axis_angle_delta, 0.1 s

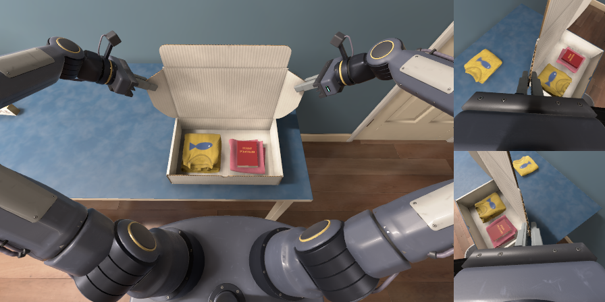R 535 -225 268, 38 60 -71, 85 -53 0, 7. L 538 230 268, 38 -60 -70, -85 -53 0, 7. Base. Head 0 60. Camera 39 0 737, 49 0 -87, 0 -100 0

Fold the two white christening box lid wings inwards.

right position: -0.5 0.5 0.0; rotation: 0.00 0.01 -1.00 7.0; gripper: 0.8
left position: -0.5 -0.5 0.0; rotation: 0.00 0.01 1.00 6.5; gripper: 0.8
base: 0.0 0.0 0.0
